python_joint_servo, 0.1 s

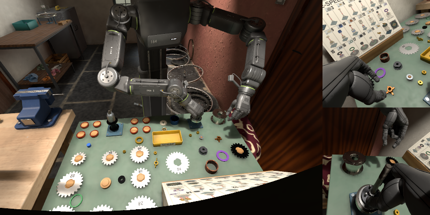R joints 44 27 -71 98 44 -50 40, 467 40 874, -19 28 -94, 84 54 0, 9, tips 14 24 104, 13 55 105, 6 37 57, -8 35 50, -18 34 46. L joints 79 44 -103 84 99 -29 10, 578 132 929, -17 -30 -94, -88 48 0, 11, tips 12 -22 105, 12 -56 106, 6 -36 63, -8 -34 55, -18 -33 50. Torso joints 791. Base. Camera 910 -321 1404, -70 27 -66, 36 93 0
right.servo_j([0.768, 0.472, -1.238, 1.719, 0.765, -0.871, 0.698])
right.gripper.move(0.009)
right.move_thumb(0.014, 0.024, 0.104)
right.move_index(0.013, 0.055, 0.105)
right.move_middle(0.006, 0.037, 0.057)
right.move_ring(-0.008, 0.035, 0.050)
right.move_little(-0.018, 0.034, 0.046)
left.servo_j([1.378, 0.767, -1.793, 1.469, 1.726, -0.503, 0.167])
left.gripper.move(0.011)
left.move_thumb(0.012, -0.022, 0.105)
left.move_index(0.012, -0.056, 0.106)
left.move_middle(0.006, -0.036, 0.063)
left.move_ring(-0.008, -0.034, 0.055)
left.move_little(-0.018, -0.033, 0.050)
torso.move(0.791)
base.move(0.000, 0.000, 0.000)

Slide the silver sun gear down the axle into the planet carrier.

right.servo_j([0.768, 0.471, -1.238, 1.718, 0.764, -0.870, 0.697])
right.gripper.move(0.015)
right.move_thumb(0.013, 0.020, 0.105)
right.move_index(0.013, 0.059, 0.105)
right.move_middle(0.006, 0.036, 0.057)
right.move_little(-0.017, 0.034, 0.045)
left.move_middle(0.005, -0.036, 0.063)
left.move_little(-0.018, -0.033, 0.049)
